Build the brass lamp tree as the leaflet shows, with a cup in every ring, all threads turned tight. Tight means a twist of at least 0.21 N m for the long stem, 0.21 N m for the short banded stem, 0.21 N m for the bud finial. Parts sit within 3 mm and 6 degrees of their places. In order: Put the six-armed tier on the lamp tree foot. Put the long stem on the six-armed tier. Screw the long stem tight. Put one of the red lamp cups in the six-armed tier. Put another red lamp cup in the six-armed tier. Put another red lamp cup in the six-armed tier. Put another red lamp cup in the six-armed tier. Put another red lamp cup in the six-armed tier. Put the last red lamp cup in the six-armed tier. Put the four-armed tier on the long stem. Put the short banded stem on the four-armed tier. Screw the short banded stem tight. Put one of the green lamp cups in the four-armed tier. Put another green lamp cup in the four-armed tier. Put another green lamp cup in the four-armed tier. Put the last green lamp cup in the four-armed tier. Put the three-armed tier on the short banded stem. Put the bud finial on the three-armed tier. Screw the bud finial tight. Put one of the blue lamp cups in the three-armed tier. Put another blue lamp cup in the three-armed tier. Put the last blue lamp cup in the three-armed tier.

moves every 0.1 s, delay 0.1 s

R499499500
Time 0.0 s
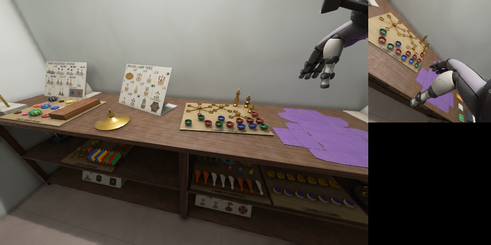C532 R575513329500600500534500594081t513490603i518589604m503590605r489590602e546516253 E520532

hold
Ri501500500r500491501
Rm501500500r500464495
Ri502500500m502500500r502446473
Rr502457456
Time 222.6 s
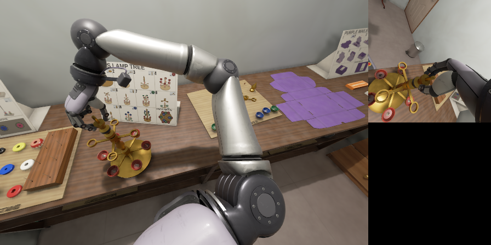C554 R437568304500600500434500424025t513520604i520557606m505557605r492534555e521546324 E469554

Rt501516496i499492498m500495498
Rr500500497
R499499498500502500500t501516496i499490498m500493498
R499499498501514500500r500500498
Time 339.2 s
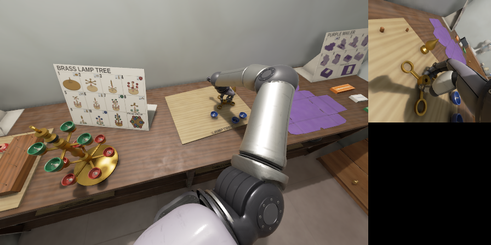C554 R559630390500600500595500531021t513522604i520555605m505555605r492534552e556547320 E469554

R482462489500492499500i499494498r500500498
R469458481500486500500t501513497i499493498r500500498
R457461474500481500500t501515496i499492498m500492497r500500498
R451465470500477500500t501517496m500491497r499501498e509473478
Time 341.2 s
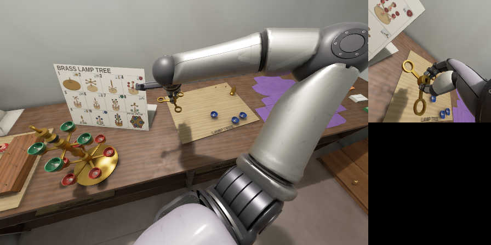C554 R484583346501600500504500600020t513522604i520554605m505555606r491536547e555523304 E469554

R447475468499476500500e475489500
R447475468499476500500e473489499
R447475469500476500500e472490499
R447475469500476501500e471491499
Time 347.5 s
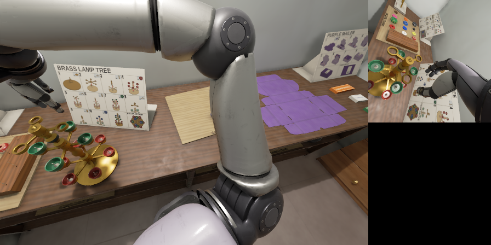C554 R418554307500600500410500544041t513513604i520566605m505566605r491534553e514519304 E469554

R555518534500519499500e549501507
R555519534500519499500e548504505
R555519534500518500500e547507503
R555519534500518499500e545509502
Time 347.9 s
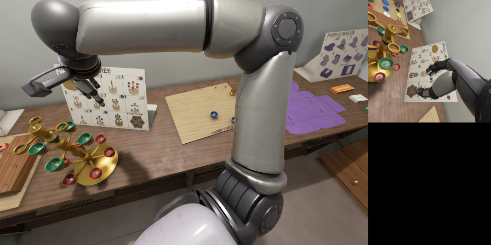C554 R437560320500600500423500563044t513511604i520567605m506568605r491534555e531519307 E469554

R555519534500518499500e543511502
R554519534500519499500e541514501
R554519535500519499500e540516500
R554519535500519499500e539518499
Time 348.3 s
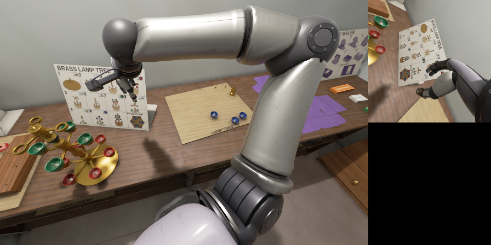C554 R456566332500600500438500579044t513511604i520567605m506568605r491534555e547523308 E469554

R554519535500519500500e537520499
R554519534500519499500e536522499
R554519534501518499500e534526499
R554519534501518499500e533533502
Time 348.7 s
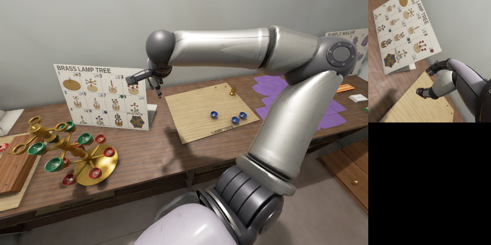C554 R475573344499600499457500590044t513511604i520567605m506568605r491534555e560529308 E469554

R554519534500519500500e531536502
R555519535500519500500
R555519535500519499500
R554519534501519499500e522535498
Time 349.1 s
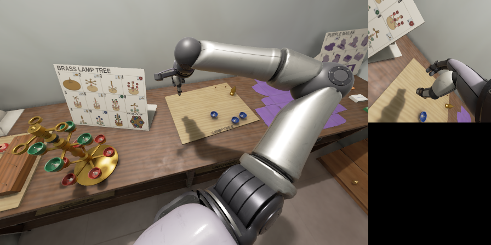C554 R493579356499600499478500598044t513511604i520567605m506568605r491534555e570541308 E469554

R554519534500519499500e520535498
R555520535500519499500
R555519535500519499500
R554519534501518499500
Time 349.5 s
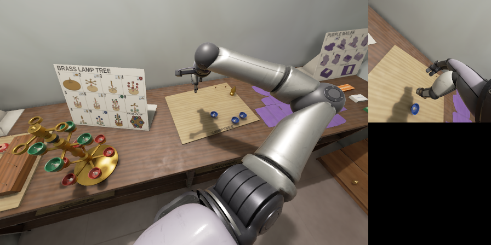C554 R512586369500600500500500600044t513511604i520567605m506568605r491534555e578552307 E469554

R554519534501518499500
R554519535501518499500
R555519535500519500500
R555519535500519500500
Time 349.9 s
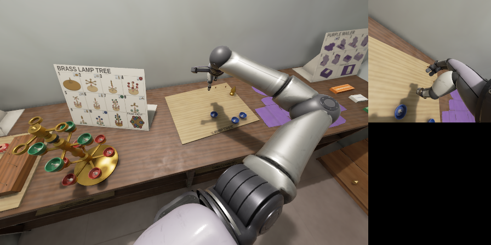C554 R531593381500600500521500598044t513511604i520567605m506568605r491534555e581558306 E469554

R555519534500519500500
R554518534501519499500
R554519534501519499500
R553519535501518499500
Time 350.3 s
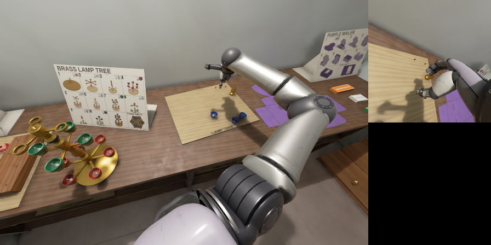C554 R550600393500600499543501590044t513511604i520567605m506568605r491534555e580559307 E469554

R553521535501518499500
R551522533501517500500
R541524527501515500500
R530523520501511500500
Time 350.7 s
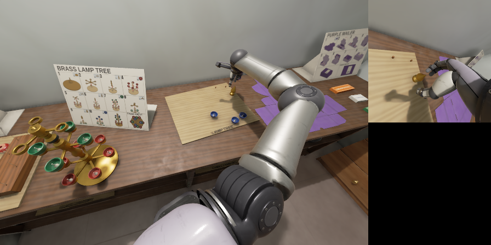C554 R568608405500600499561501579044t513511604i520567605m506568605r491534555e572556313 E469554

R516516512
hold
hold
hold
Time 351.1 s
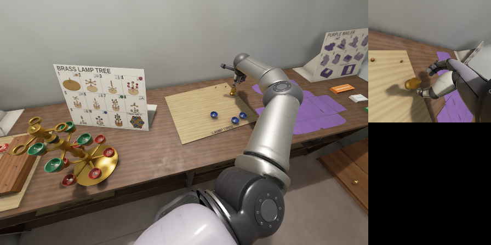C554 R577614410500600499568501573044t513511604i520567605m506568605r491534555e566558318 E469554

hold
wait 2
R498498499
hold
hold
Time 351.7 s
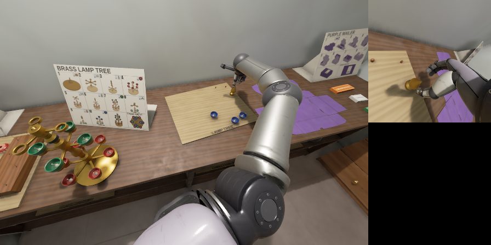C554 R576614410500600500568500573044t513511604i520567605m506568605r491534555e566558318 E469554

hold
R499508499
R499517499
R499526498
R500529498t500505500i499496500m500496500
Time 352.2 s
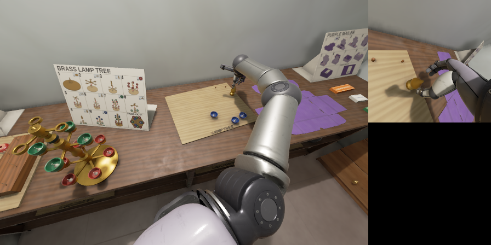C554 R576616410500600500568500573044t513511604i520567605m506568605r491534555e565559318 E469554

R500529498i499495500m500495500
R500528499t500505500
R500524499t500504500i500496500m500495500
R499518499t500504500i500496500m500495500
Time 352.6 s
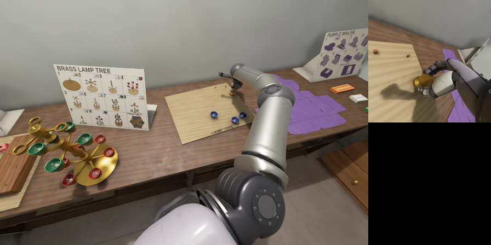C554 R576626410500600500568500573035t513515604i520563605m506563605r491534555e564562320 E469554

R500510499t500504500i500496500
Rt500504500i500496500m500495500
Rt500499500i500496500m500496500
Rt500499500i500496500m500495500
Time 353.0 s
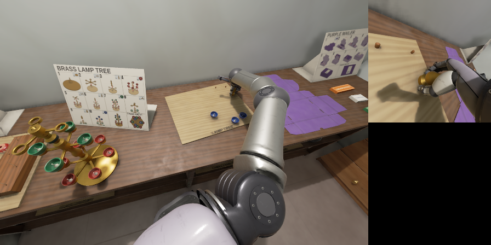C554 R576631410500600500568500573027t513519605i520558605m506558605r491534555e563564321 E469554

Ri500498500m500501500
Rt500508499m500498499
Rt501516497i500497499m499496498r500500498
Rt501519495i499494498m499492497
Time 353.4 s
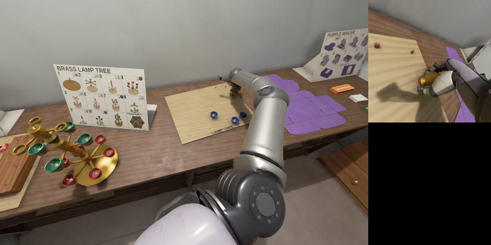C554 R576631410500600500568500573026t513518605i520556605m506557605r491534555e563564321 E469554

R499495499i499493498r500500497
R499490499t501517495i499492498m500490497e504499497
R499483499r500500498
R499478498r500500498
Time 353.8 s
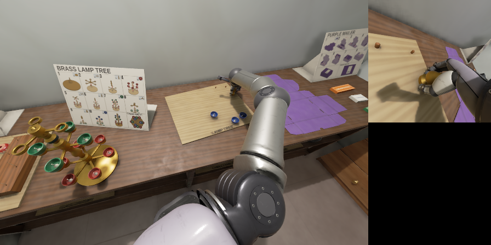C554 R576631410500600499568501573023t513521604i520557605m505557605r491534552e563564320 E469554

R500470498r500500498
R500467498
R499473499r500501498
hold
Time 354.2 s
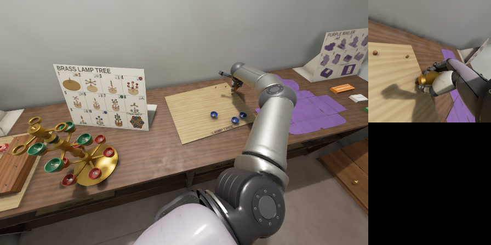C554 R576622410500600500568500573023t513521604i520556605m505556605r491534550e565561319 E469554

hold
Rr500501498
hold
hold
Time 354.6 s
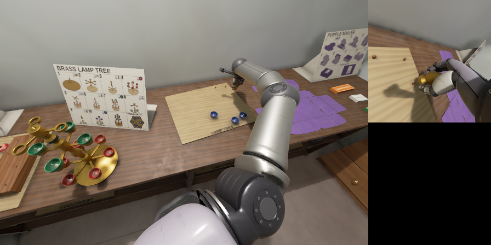C554 R576619410500600500568500573023t513521604i520556605m505556605r491535548e565560318 E469554

B501504500
B505515500
B509530500
R495496498501500499500 B513543499
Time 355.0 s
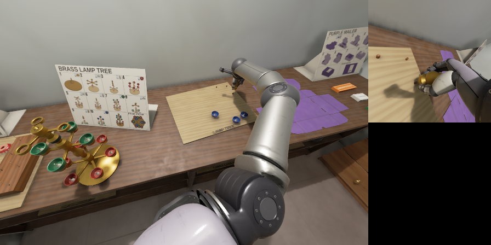C554 R575620410499600499568501573023t513521604i520556605m505556606r491536547e565559318 E469554

B515549499
B515549500
B513542500
B509530499
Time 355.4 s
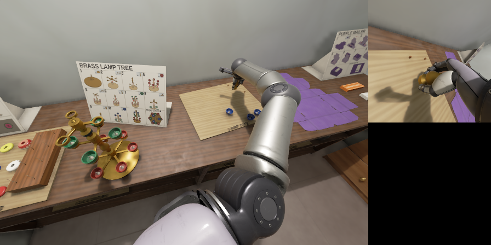C554 R576619410500600500568500573023t513521604i520556605m505556606r491536547e569559319 E469554

B504514500
hold
hold
hold
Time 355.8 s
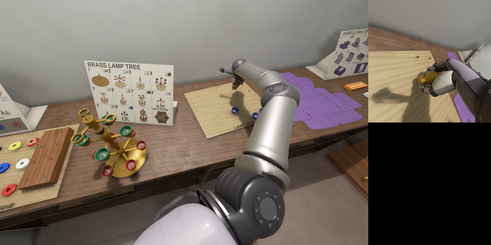C554 R576619410500600500568500573023t513521604i520556605m505556606r491536547e566560318 E469554

hold
hold
hold
hold
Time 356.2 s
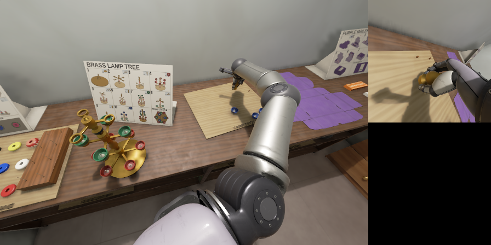C554 R576619410500600500568500573023t513521604i520556605m505556606r491536547e566559318 E469554

R488492490500497500500
R474485480500495500500
R460478470500492500500
R453474464500490500500
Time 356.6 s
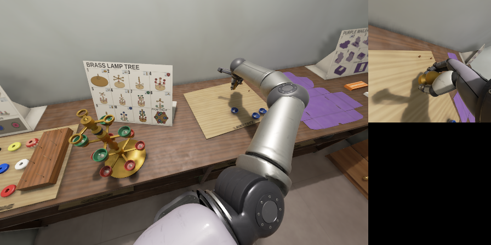C554 R571617406500600500566500575023t513521604i520556605m505556606r491536547e569558316 E469554

R448472462500489500500e526504478
R447472461500488500500
R446471460500488500500
R446471460499488500500
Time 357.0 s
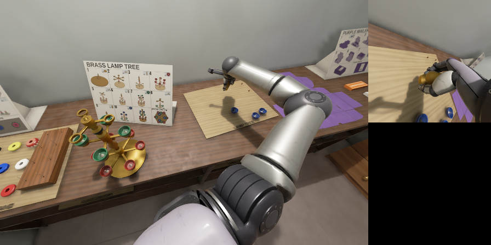C554 R554608394500600501555499583023t513521604i520556605m505556606r491536547e578558308 E469554

R446471460499489500500
R446471460499489500500
R446472460499489501500
R447472460499488501500
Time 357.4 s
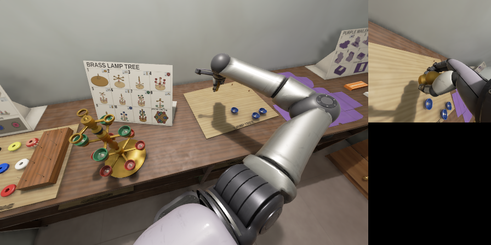C554 R536598381500600501544499590023t513521604i520556605m505556606r491536547e580558306 E469554

R447472460499488500500
R446472460499488500500
R446472460499488500500e484473505
R446472460500488500500
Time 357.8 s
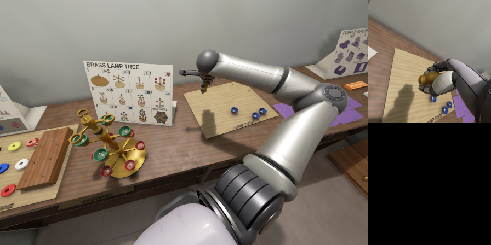C554 R518589368500600500531500595023t513521604i520556605m505556606r491536547e577551306 E469554

R446472460500489500500
R446473460500489500500
R446472460499489500500
R446472460499488500500e469468500
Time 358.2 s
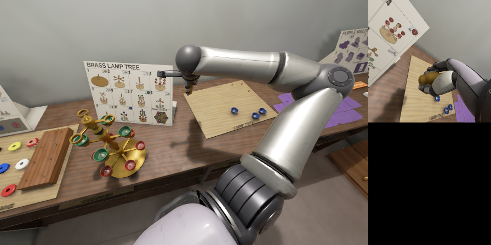C554 R500581355500600501518499598023t513521604i520556605m505556606r491536547e570540308 E469554

R446472460499488501500e467470499
R446473460499488501500e465471498
R446472460499488501500t500516496i498491498m500490496r500501500e463471496
R446472460500488500500e461472494
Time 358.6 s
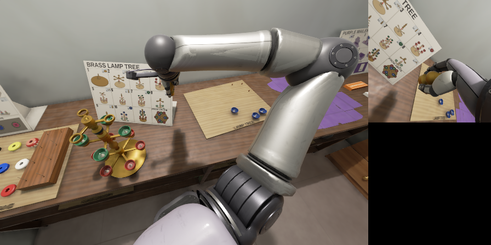C554 R483572341500600500504500600023t513521604i520556605m505556606r491536547e559529307 E469554

R446472460500488500500e459475493
R447472461500489500500
R447472461500489500500
R447473460500488501500
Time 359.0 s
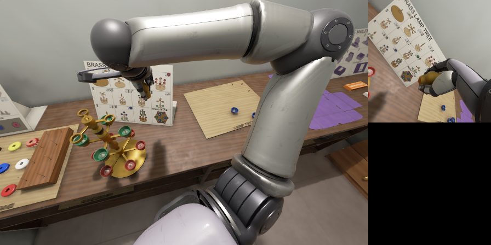C554 R465562328500600500491500600023t512520605i519556605m506556605r491536547e545520305 E469554

R446474460500488501500e456485487
R445476459500488500500e455488487
R445480459499488500500e452491486
R446486460500488500500e454494485
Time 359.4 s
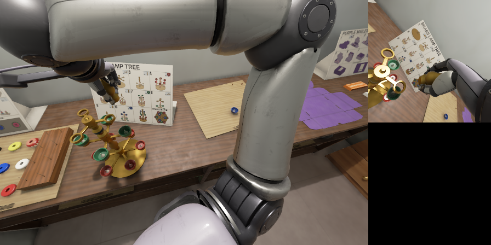C554 R447554315500600500477500597023t512520605i519555605m506556605r491536547e530514300 E469554

R456499467500490501500
R469511476500493501500
R483513487
hold
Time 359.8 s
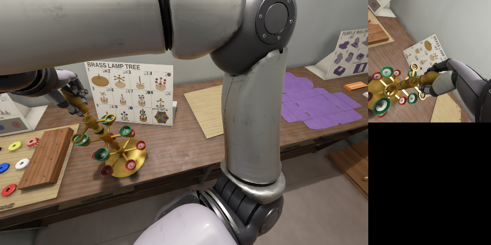C554 R433554305500600500467500594023t512520605i519555605m506556605r491536547e517512296 E469554

hold
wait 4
R501499499
Rt502517495i500493497
R501499499
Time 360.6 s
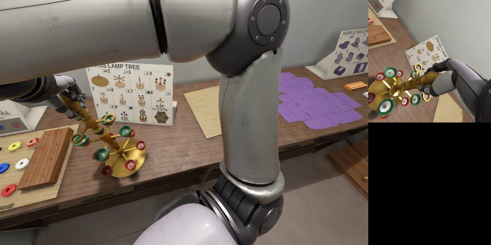C554 R432556304500600500466500594023t512520605i519555605m506556605r491536547e515512296 E469554

hold
hold
hold
R500501500
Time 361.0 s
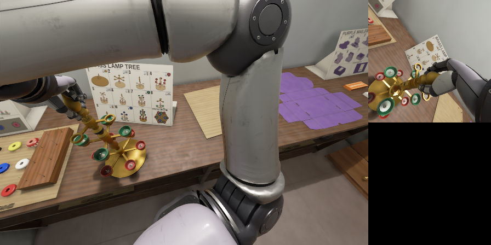C554 R432556304500600500466500594023t513521605i520556604m506556605r491536547e515512296 E469554

R500504500
R499506500
R499506499
R499505499
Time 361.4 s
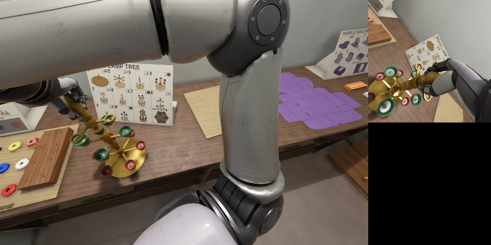C554 R432557304500600500466500594023t513521605i520556604m506556605r491536547e515512296 E469554

R500504499
R500504499
hold
R500501499
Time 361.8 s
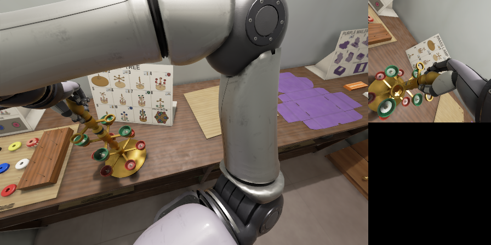C554 R432559304500600500466500594023t513521605i520556604m506556605r491536547e515513296 E469554

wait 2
R500500499500503499500t501511497i499495499m499494497
R500500499500514499500t500503500i500499500m500498500
R500500499500527500500t500501500m500499500e479497485
R500500499500541500500t500501500i500499500
